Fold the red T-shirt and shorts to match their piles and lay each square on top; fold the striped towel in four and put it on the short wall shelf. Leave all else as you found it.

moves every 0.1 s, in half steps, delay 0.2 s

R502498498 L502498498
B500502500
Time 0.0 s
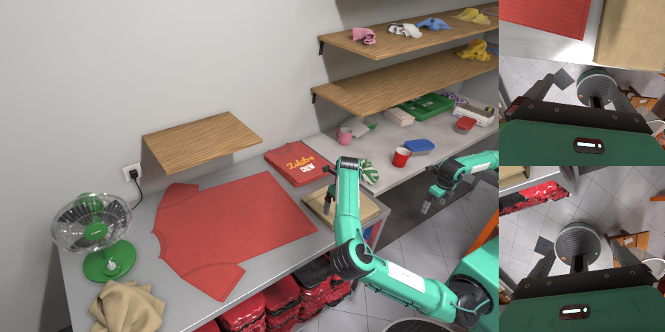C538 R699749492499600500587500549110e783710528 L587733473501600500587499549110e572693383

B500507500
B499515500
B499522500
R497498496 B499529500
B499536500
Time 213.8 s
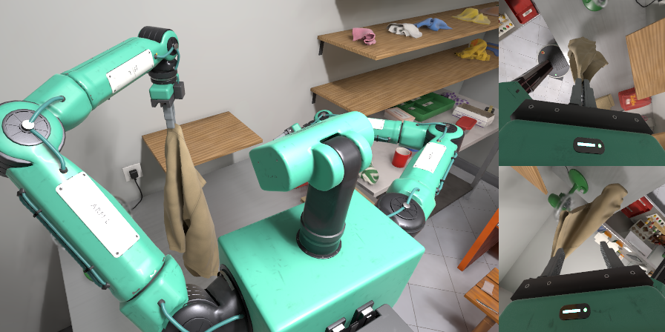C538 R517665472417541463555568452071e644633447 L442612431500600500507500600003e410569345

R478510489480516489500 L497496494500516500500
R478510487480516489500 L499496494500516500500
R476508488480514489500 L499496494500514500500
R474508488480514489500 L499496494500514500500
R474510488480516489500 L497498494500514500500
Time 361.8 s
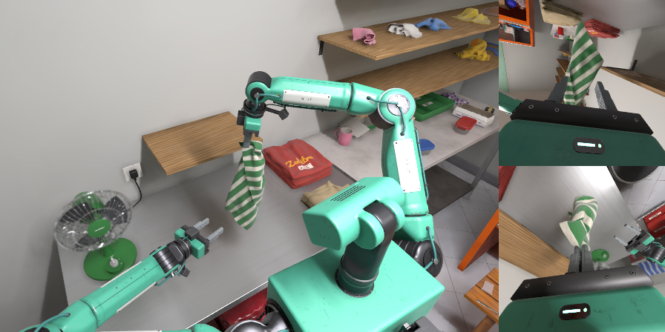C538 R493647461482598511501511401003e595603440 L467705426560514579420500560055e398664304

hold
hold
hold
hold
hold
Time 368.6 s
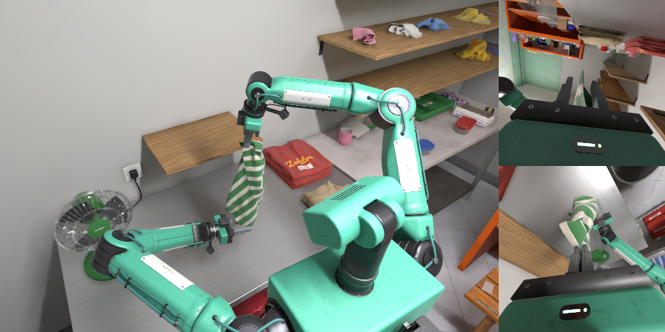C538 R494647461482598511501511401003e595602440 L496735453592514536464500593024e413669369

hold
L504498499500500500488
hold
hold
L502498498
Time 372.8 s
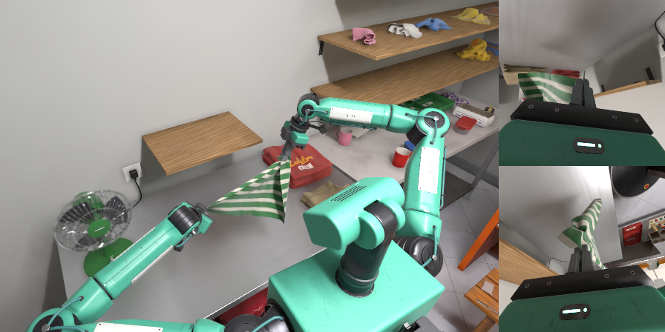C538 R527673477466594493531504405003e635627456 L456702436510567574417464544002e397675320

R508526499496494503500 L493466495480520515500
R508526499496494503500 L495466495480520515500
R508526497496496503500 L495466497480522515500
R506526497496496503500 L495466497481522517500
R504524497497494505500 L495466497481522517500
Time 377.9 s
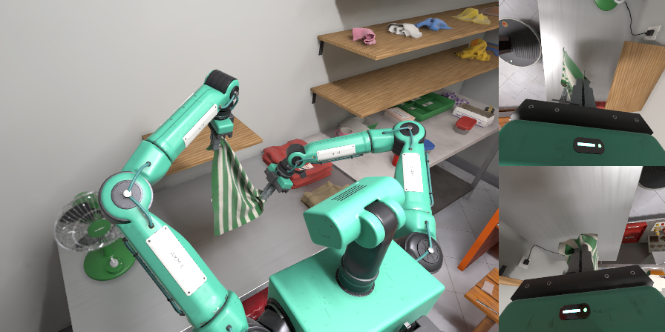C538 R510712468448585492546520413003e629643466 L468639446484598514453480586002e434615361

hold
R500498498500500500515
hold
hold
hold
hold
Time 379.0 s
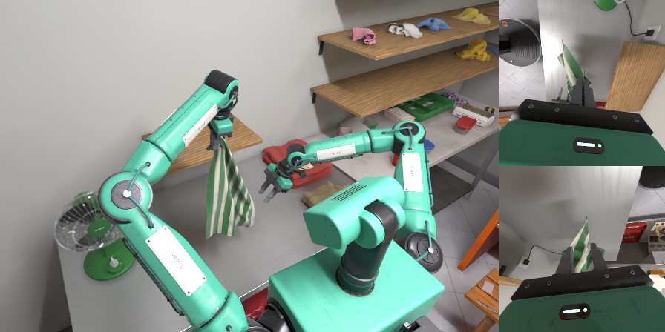C538 R510712468448585491546519413034e628643466 L468640446484598514453480586002e434615361

hold
hold
hold
R522486500505498507506
R547474502511496516514e570508482
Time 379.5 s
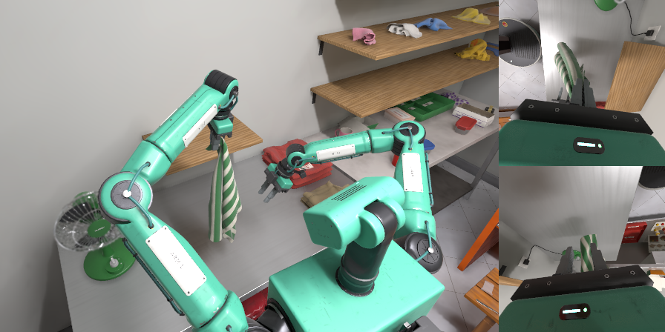C538 R509712468448585491546519413034e628643466 L468640446484598514453480586002e434615361

R559468499514496522500
R557472491514496522503
R540482485505502519500 L501498496
R523492480493508519500
R511496480484514517500
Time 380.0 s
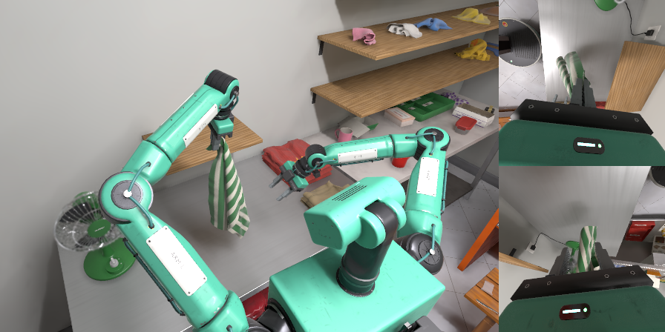C538 R522706468435576498544535417051e646646461 L469639445484598514453480586002e434615361

R509496480480516515500
R509496480478518516500
R509496478476518516503
R509496478476518516500
R509496478478518514500e523514490
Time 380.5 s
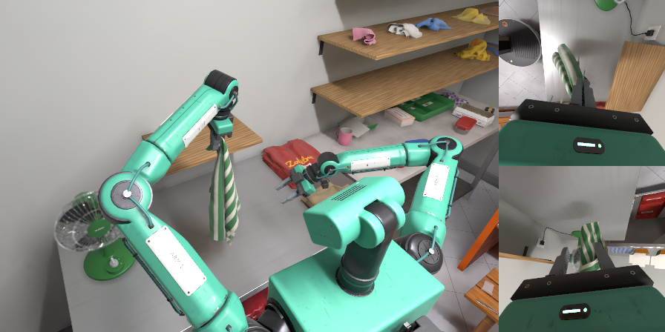C538 R525705463423564496526526407051e657652457 L468640446484598514453480586002e434615361

R509498478478516514500e520510489
R509498478476516516500
R508500476476518516500e520520489
R509500478480518513503e519522491
R506502485487510508500e510518496
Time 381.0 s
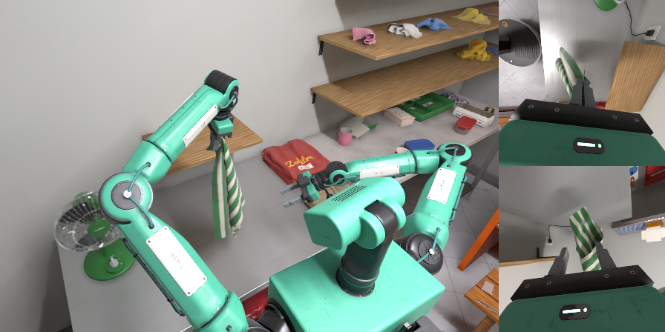C538 R528705459414552497508507401054e665656453 L468640446484598514453480586002e434615361

R501500492e502510502
hold
hold
hold
hold
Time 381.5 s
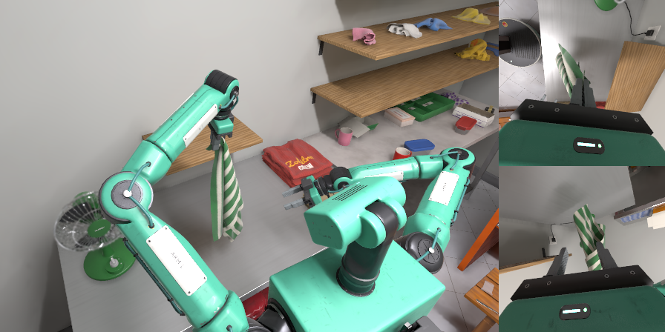C538 R529705456412547498502499400057e668660452 L468640446484598514453480586002e434615361

hold
hold
hold
R497498494
hold
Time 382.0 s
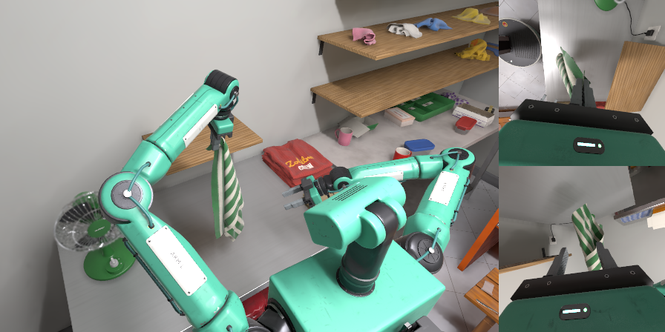C538 R529705456412547498502499400057e668660452 L468640446484598514453480586002e434615361

hold
hold
hold
hold
hold
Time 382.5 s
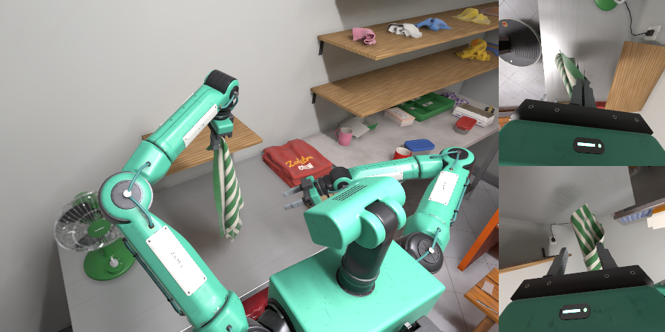C538 R528705456412547498502499400057e668660452 L468640446484598514453480586002e434615361

R499498496
hold
hold
hold
hold
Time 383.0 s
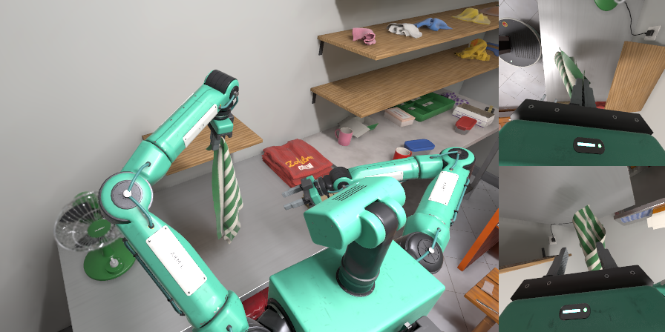C538 R528705456412547498502499400057e668660452 L468640446484598514453480586002e434615361

hold
hold
hold
hold
hold
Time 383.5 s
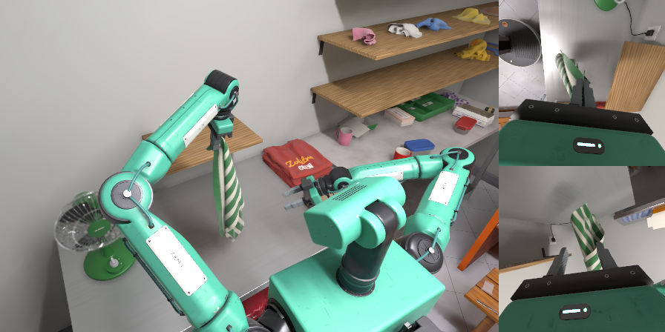C538 R528705456412547498502499400057e668660452 L468640446484598514453480586002e434615361

hold
hold
hold
hold
hold
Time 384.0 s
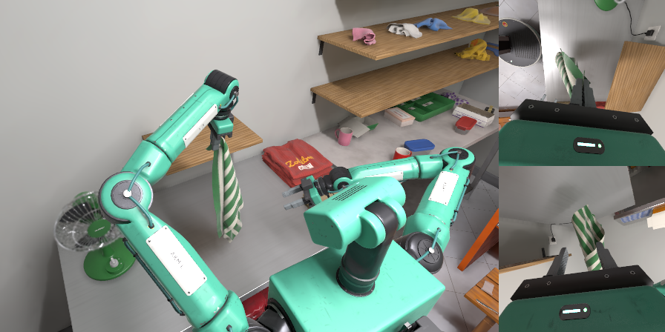C538 R529705456412547498502499400057e668660452 L468640446484598514453480586002e434615361

hold
hold
hold
hold
hold
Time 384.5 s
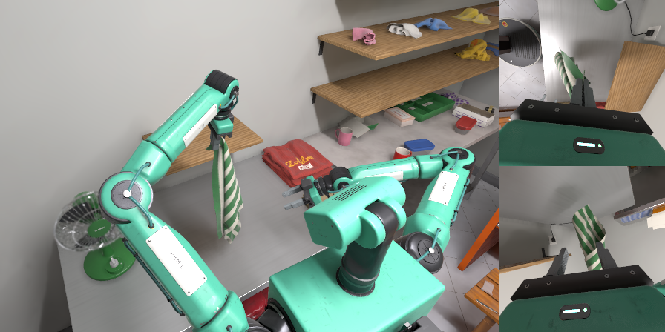C538 R529705456412547498502499400057e668660452 L468640446484598514453480586002e434615361

hold
hold
hold
R495500497500500502500 L499498496502486498500
R491504497e491510510 L499498496503472495500
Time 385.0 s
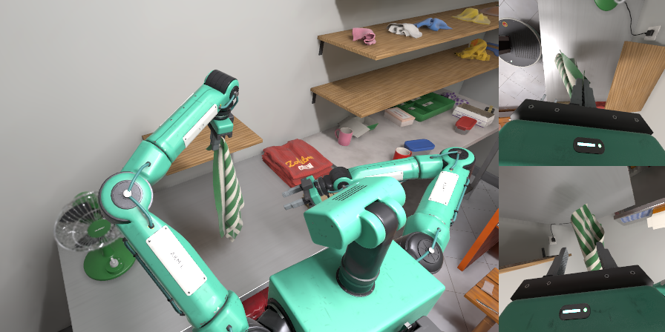C538 R529705456412547498502499400057e668660452 L468640446484598514453480586002e434615361

R491506497500500502500e491516510 L499498496505466495500
R491506497e491514510 L499498496507466495500
R491504497500498502500 L499498496507466495500
R489504498 L499496496505464495500
R489504498500500502500 L499498496505464495500
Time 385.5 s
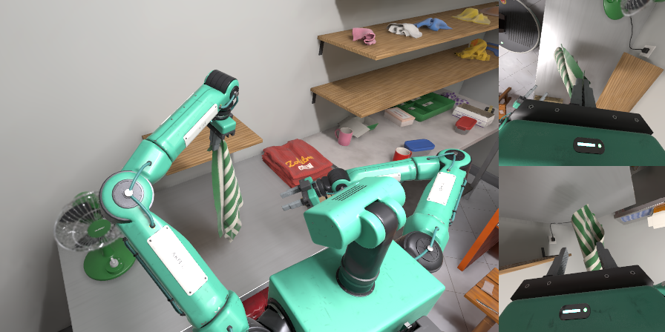C538 R527707457411545497503500400057e666662453 L468639446484598514429479567002e434613360

R489504498500500502500 L499498496507466495500
R492504499500498502500 L499500496507466495500
R491504497500498502500 L499498494505464495500
R491506497500500502500 L499498496505464495500
R491506497500500502500 L499498496505466495500
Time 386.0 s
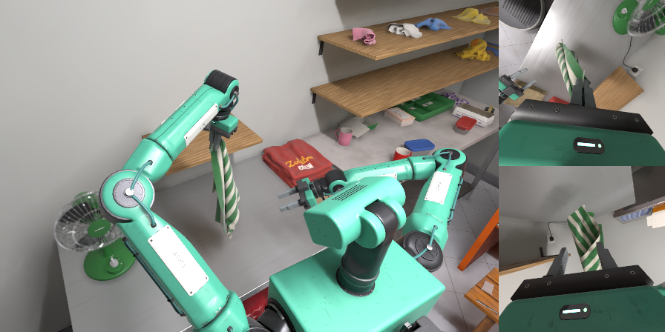C538 R524708457410544496504500400057e664663455 L468640445484598514410480539002e435612359

R489504498500498502500 L499498496507466495500e508492497
R489504498501498504500 L499498496507466495500
R491504497 L499498496505464495500
R492504499500500502500 L499498496505464495500
R492504499 L499498496507466495500
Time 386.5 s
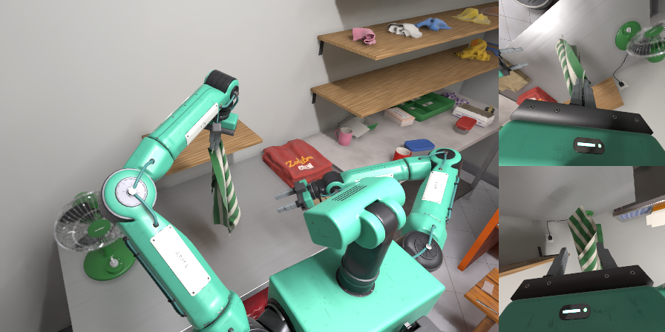C538 R522710457409542496505500400057e662664457 L468640445484598514402483511002e436610358

R489506498500500502500 L499498496507466495500
R489506496500498502500 L499498496505466495500
R489504498500498502500 L499498496505466495500
R491504497 L499498496505464495500e508490497
R491504497500500502500 L499498496505464495500
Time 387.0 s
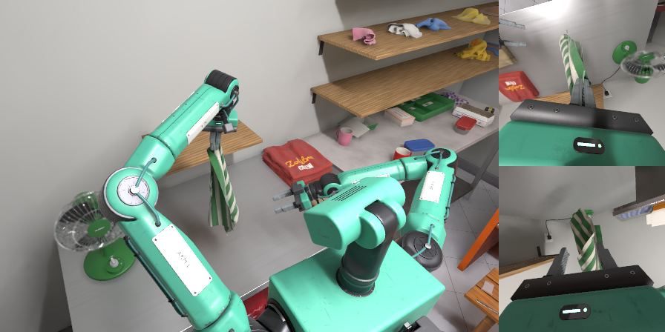C538 R520712458409540495506500400057e660664458 L468639446484598514403488478002e438608357

R489504498 L499498496507466495500
R489506498500498502500 L497500496507466495500
R489506498500498502500 L497498496505466495500
R491506497498500502500 L499498496505466495500
R491504497500500502500 L499498496505464495500
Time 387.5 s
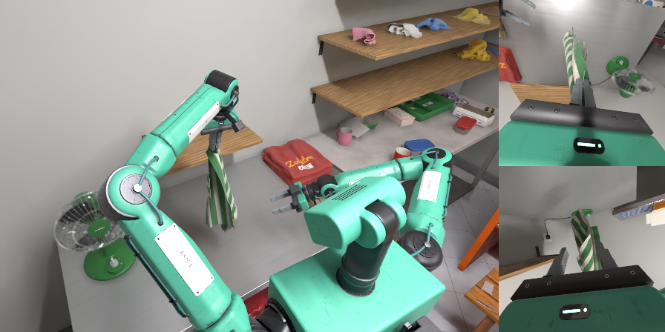C538 R518713459408539494507500400057e657666460 L468640445484598514415494447002e439606355

R491504497500500502500 L499498496507464495500
R489504498501498504500 L499498496507466495500
R489504498 L499498496505466495500e512492498
R491506497 L499498496505464495500
R491504497500500502500 L501498496505466495500
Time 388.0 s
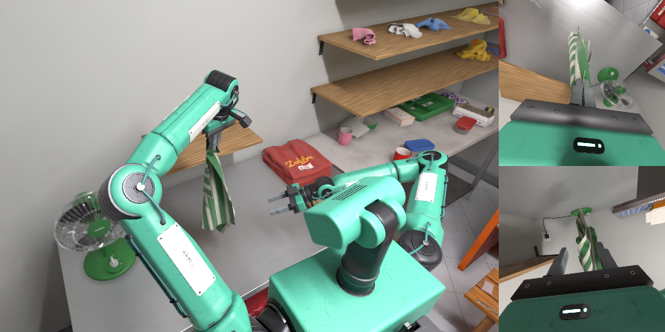C538 R515715459407536493508500400057e656669461 L468640445485598514437501423002e440604354

R489504496 L499498496507466495500
R489504496500498502500 L499498496507466495500
R489504498500498502500 L499498496505466495500
R492506499 L499498496505468495500
R493502497500500502500 L499498496504478497500
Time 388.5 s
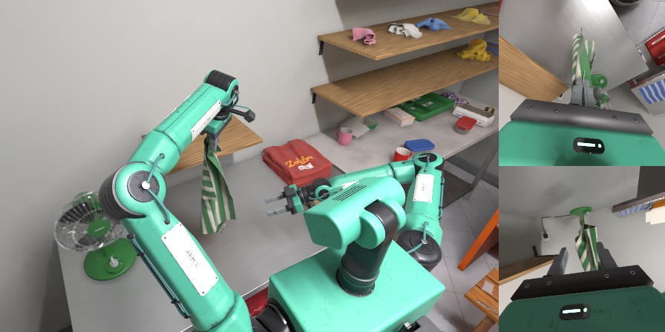C538 R513717460407535492509500400057e654674463 L468640445485598514468509406002e443602353

hold
L499498496
hold
hold
hold
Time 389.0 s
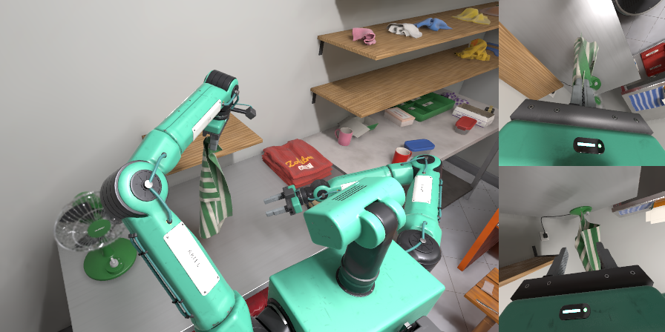C538 R512718460406534492509500400057e653675463 L468639446484598514477510403002e444601352

hold
hold
hold
hold
hold
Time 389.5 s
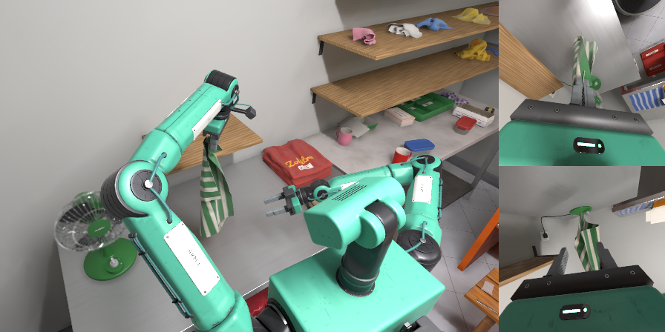C538 R512718460406534492509500400057e653675463 L468639446484598514477510403002e444601352

hold
hold
hold
hold
hold
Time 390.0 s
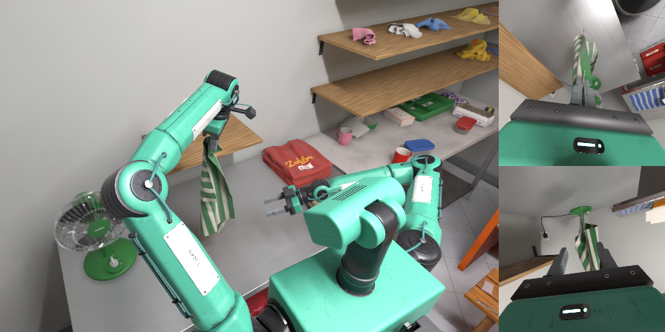C538 R512718460406534492509500400057e653675463 L468639446484598514477510403002e444601352

hold
hold
hold
hold
hold
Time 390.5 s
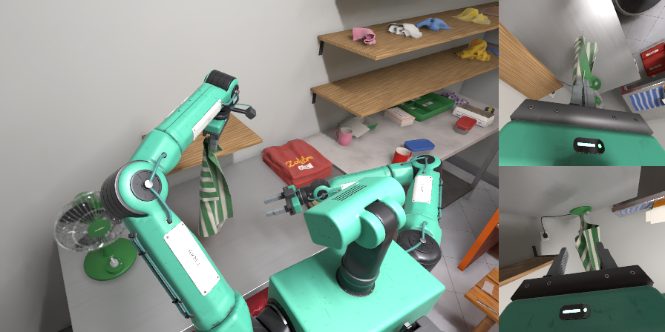C538 R512718460406534492509500400057e653675463 L468639446484598514477510403002e444601352

hold
hold
hold
hold
hold
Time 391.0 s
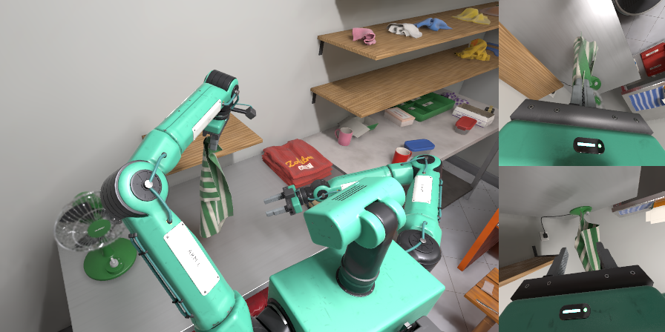C538 R512718460406534492509500400057e653675463 L468639446484598514477510403002e444601352

R477498494500496502495
R452500494499490504491
R442504493499488504500
R442504493499488504496
R444500491499488506500
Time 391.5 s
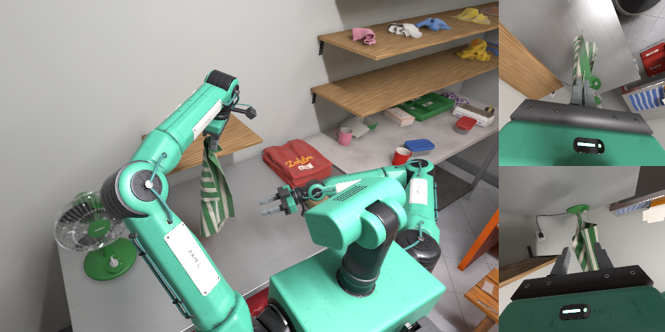C538 R504718459406532486514499401048e647684466 L468639446484598514477510403002e444601352

R444500493499488506496
R444502493501490506500
R448502492501490504500
R469500495
R489498498500498502500
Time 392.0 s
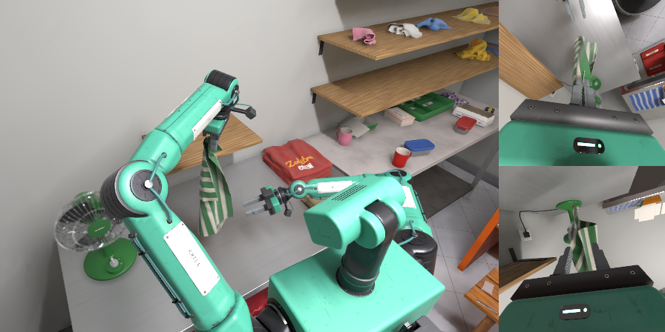C538 R489719458407528476525500403040e633698469 L468639446484598514477510403002e444601352

hold
R501498496500500500500
hold
hold
hold
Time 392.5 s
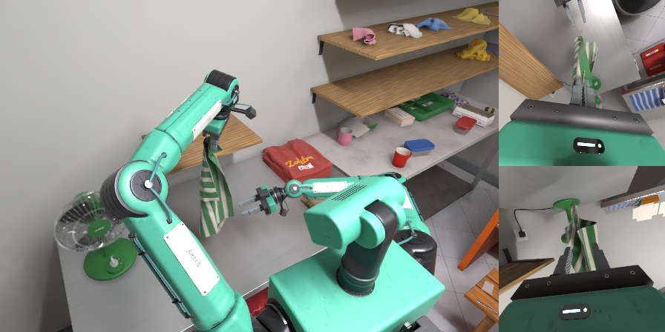C538 R488719458407527475526500403040e632699469 L468639445484598514477510403002e444601352

hold
hold
hold
hold
hold
